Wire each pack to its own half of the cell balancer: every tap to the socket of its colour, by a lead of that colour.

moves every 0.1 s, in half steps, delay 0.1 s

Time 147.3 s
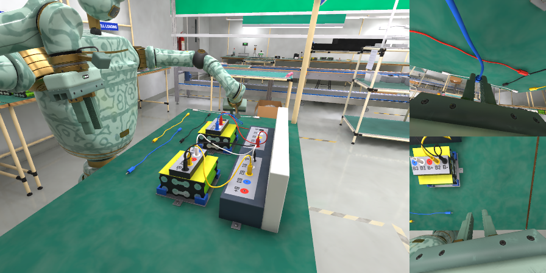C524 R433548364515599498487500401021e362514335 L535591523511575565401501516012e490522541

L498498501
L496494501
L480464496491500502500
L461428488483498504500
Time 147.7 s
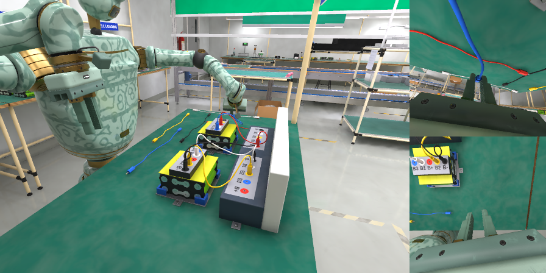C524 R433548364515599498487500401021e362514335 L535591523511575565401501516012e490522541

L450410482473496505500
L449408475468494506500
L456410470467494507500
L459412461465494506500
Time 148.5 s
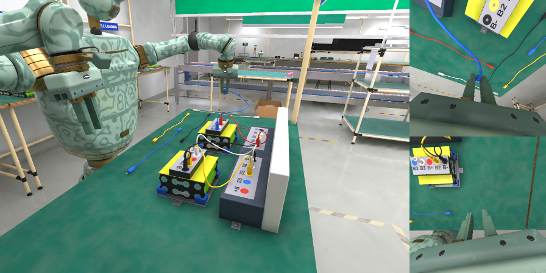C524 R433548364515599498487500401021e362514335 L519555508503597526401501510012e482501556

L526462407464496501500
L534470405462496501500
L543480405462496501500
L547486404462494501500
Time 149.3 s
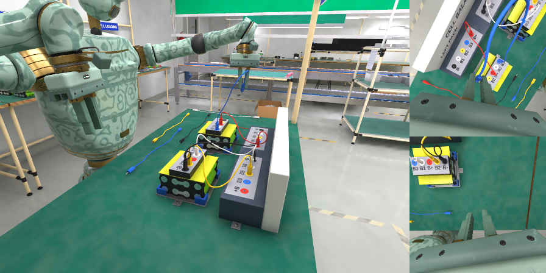C524 R433548364515599498487500401021e362514335 L535544467498596471400499503012e489506535

L549536416465496499500
L544552423470496499500
L535574439477496498500
L523588459483496496500
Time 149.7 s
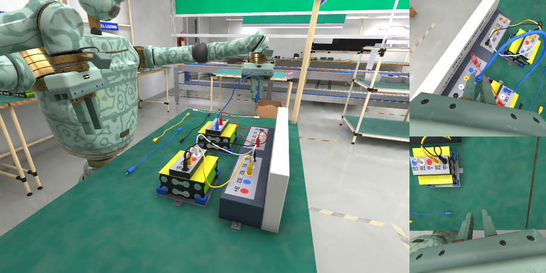C524 R433548364515599498487500401021e362514335 L546551448499585448400499501012e491516521

L513590481490496498500
L505584496496498498500e499542498
L500570500e498532501
L498552501e497526500
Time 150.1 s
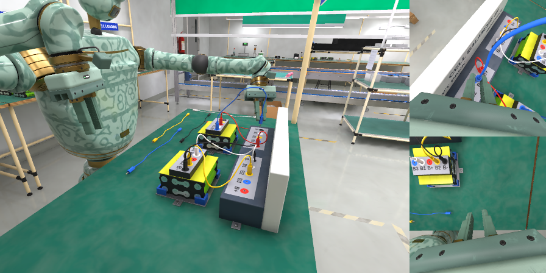C524 R433548364515599498487500401021e362514335 L549570442501581441400500499012e491527518

L498538501500500500500e497520497
L498526501
L498514501
L498506501
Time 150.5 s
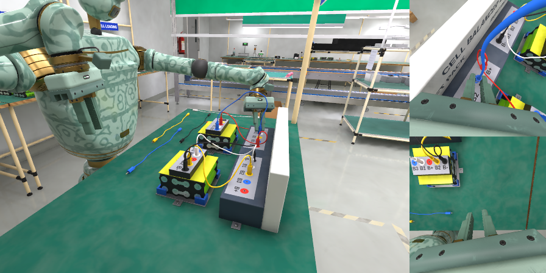C524 R433548364515599498487500401021e362514335 L549579442501581441400500499012e490532517

hold
hold
hold
L499502496
L498510494
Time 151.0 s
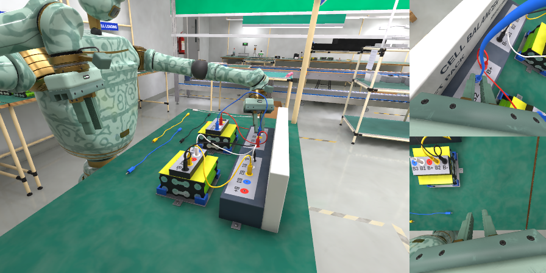C524 R433548364515599498487500401021e362514335 L549580442501581441400500499012e490532517

L498522494
L499528498
L499518498
L498510501
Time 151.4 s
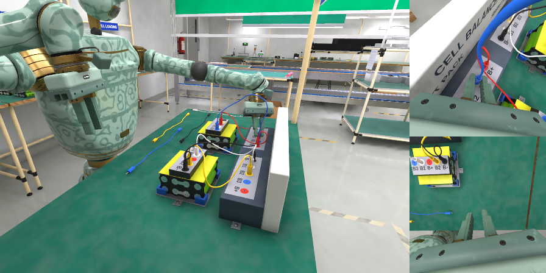C524 R433548364515599498487500401021e362514335 L549584441501581441400500499012e490534515

L498506501
hold
hold
L498510501
L498516501
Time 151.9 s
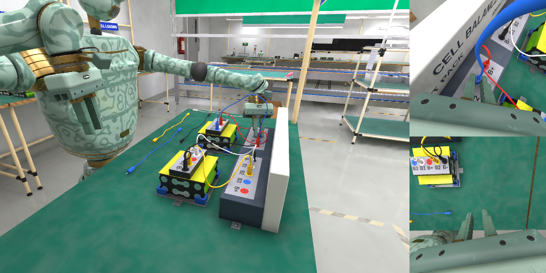C524 R433548364515599498487500401021e362514335 L549585441501581441400500499012e489535515

L498526501
L498534501
L498534501
L500530500
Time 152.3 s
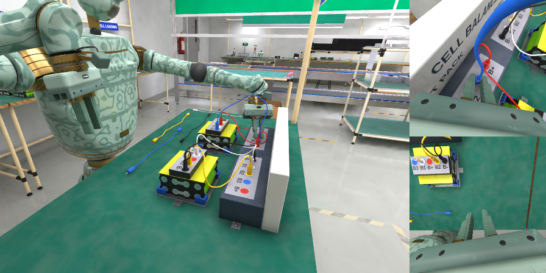C524 R433548364515599498487500401021e362514335 L549586441502580440400501498012e489536515

hold
L500528500
L500518500
L498506501
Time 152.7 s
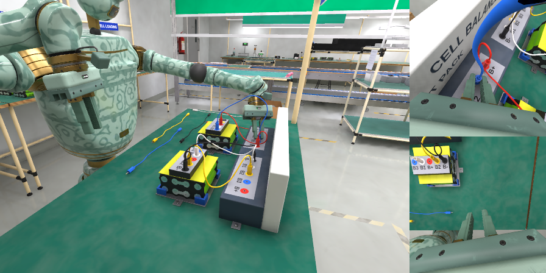C524 R432548364515599498487500401021e362514335 L549586441501579439400501499012e489536514

L500500500
L500496500
hold
hold
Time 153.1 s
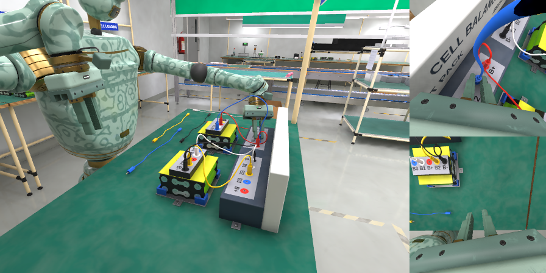C524 R433548364515599498487500401021e362514335 L549586441501581441400500499012e489536515

L498496501500500500510
hold
hold
hold
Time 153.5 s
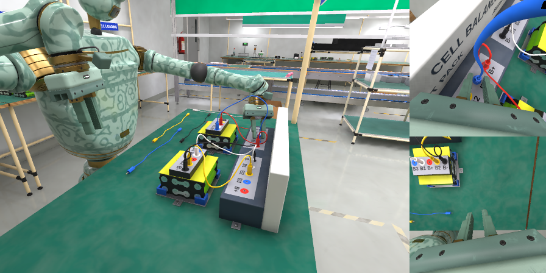C524 R433548364515599498487500401021e362514335 L549586441501581441400500499022e489535515

L500500500
hold
hold
hold
L500494516
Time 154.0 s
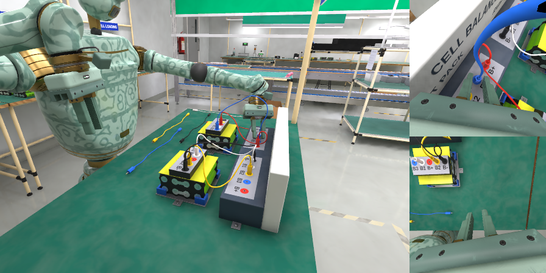C524 R433548364515599498487500401021e362514335 L549586441501581441400500499022e489535514

L502488533
L510486549
L520486557
L525470566e505480533
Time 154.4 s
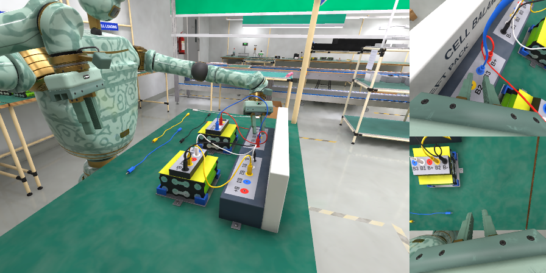C524 R433548364515599498487500401021e362514335 L551584449501581441400500499022e490535521

L523448573e505468546
L498432565503498500500e500464571
L466432553506492500509
L442454549511482501500
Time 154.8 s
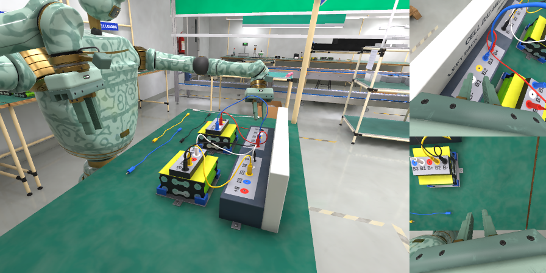C524 R433548364515599498487500401021e362514335 L552572463502582442400500497022e491529532

L428484545515474503500
L432498540517470504500
L442504531518470506500
L451506526519470507500
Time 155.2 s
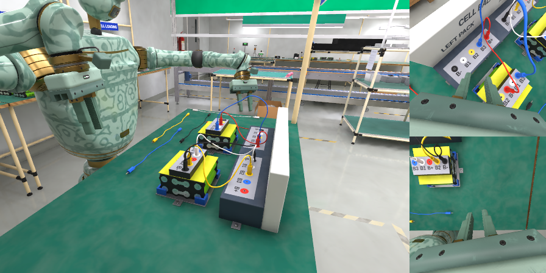C524 R433548364515599498487500401021e362514335 L539568473512587453403500477031e487523553

L457504524519468507500
L459502522519468507500
L459502522519470510500
L457504524518468511500
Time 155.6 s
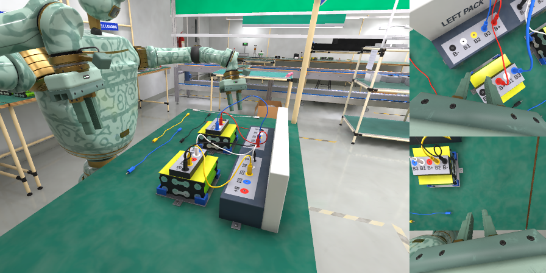C524 R433548364515599498487500401021e362514335 L529569478516594469411500454031e485517557

L459504522518468511500
L459502522516470513500
L457502521516468513500
L457504518515468514500e499468490
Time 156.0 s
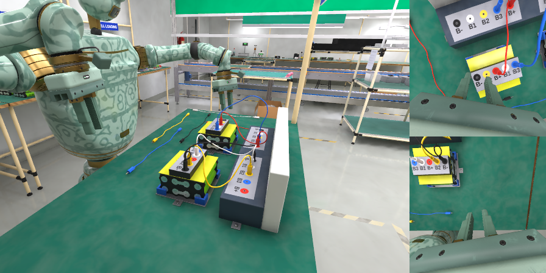C524 R433548364515599498487500401021e362514335 L520570483513598484425500434031e484512557

L456502516513468515500e499470490
L456502516513468515500
L455504515511468517500
L455504512510470518500
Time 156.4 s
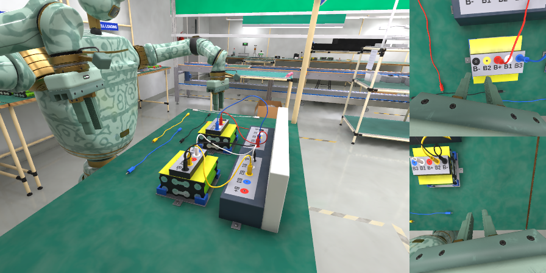C524 R433548364515599498487500401021e362514335 L511571486505600497443500418031e484507556

L454504511510470518500
L454502508510468518500
L458502507507470518500
L474502504505482512500
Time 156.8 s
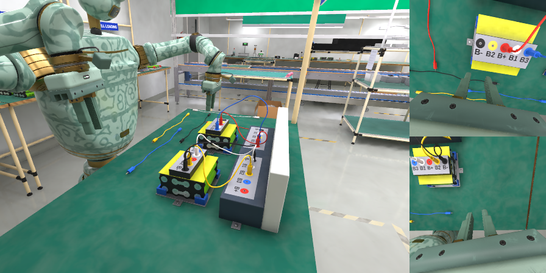C524 R433548364515599498487500401021e362514335 L501572488492600503464500407031e484503554

hold
hold
hold
L480500501501486507500
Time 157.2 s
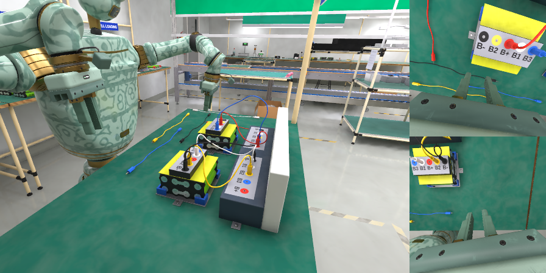C524 R433548364515599498487500401021e362514335 L499572488488599504469500405031e484502554

L459502501503474516500
L453504501503468519500
L453504498503468519500
L454504495503468519500
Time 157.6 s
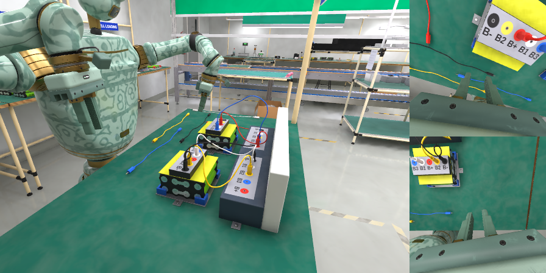C524 R433548364515599498487500401021e362514335 L491573488477597502488500401031e484502554

L454504492501468520500
L455504491500468521500
L454504489497468521500
L454504486496468520500
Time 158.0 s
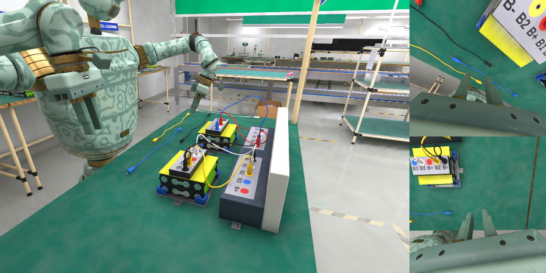C524 R433548364515599498487500401021e362514335 L481574487462593496513500401031e483503556

L456504485496468520500
L457504484494470518500
L457504484494468518500
L457506484492468518500
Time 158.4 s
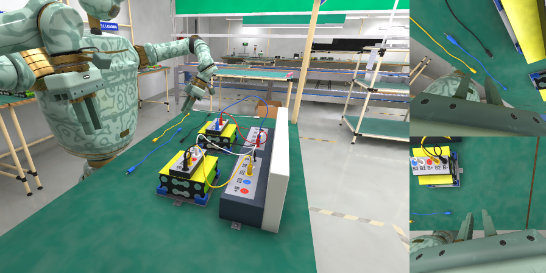C524 R433548364515599498487500401021e362514335 L471575483453586482536500407031e482506560

L457506484489468518500
L457506484490468516500
L457510484490468516500
L454512484487470516500
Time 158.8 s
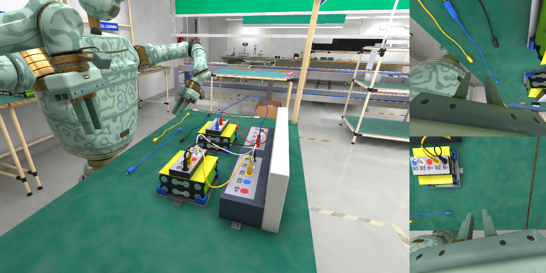C524 R433548364515599498487500401021e362514335 L462577479449578464558500418031e480511566

L449516483486468515500
L440526483486468512500
L435534482486470512500
L435542485489478509500
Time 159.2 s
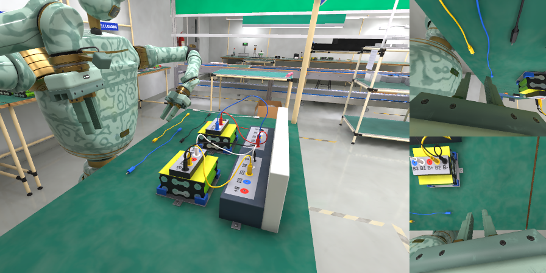C524 R433548364515599498487500401021e362514335 L450582475452568445575500434031e476517573

L443544491492486506500e502538499
L459536495e503532497
L473526499498498501500e500526497
L486514502e497518503
